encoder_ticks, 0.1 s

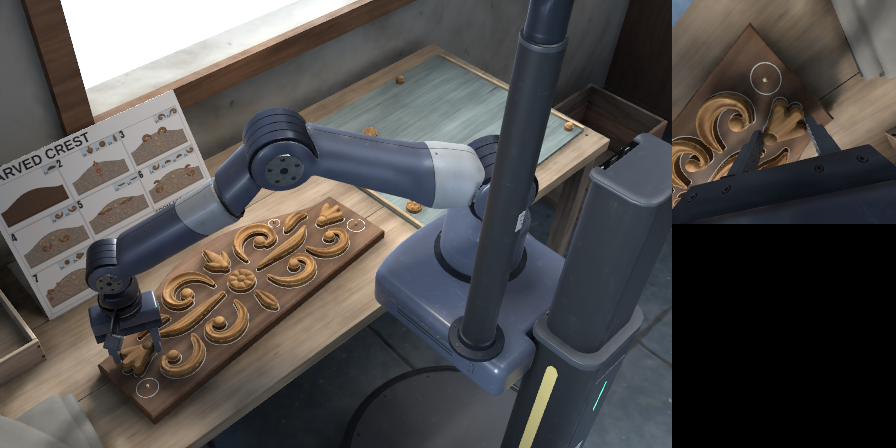R joints -59 76 43 0 61 -99, 379 538 48, 0 -1 -100, 37 93 -1, 61. Torso joints 572. Base. Camera -435 801 1136, 53 -48 -70, -67 -74 0
1372,2915,2537,2047,2743,920,61,572,0,0,2048

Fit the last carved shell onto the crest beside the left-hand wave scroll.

1372,2922,2534,2047,2739,921,51,572,0,0,2048
